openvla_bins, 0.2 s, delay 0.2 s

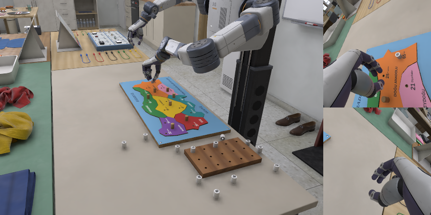R -158 -397 1603, -1 89 46, -93 15 -32, 23, tips 15 28 124, 24 66 125, 6 66 125, -10 40 66, -21 40 59. L -49 -149 1335, -7 87 48, 77 35 -53, 14, tips 16 -35 123, 23 -64 125, 6 -64 124, -10 -40 64, -22 -39 58. Base. Camera 549, 1 -89 -46

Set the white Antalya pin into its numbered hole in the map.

128 128 128 128 128 128 61 128 128 128 128 128 128 128 128 128 128 128 128 128 128 128 127 148 88 128 129 125 59 128 128 128 128 128 128 128 128 128 128 128 128 128 128 128 128 128 128
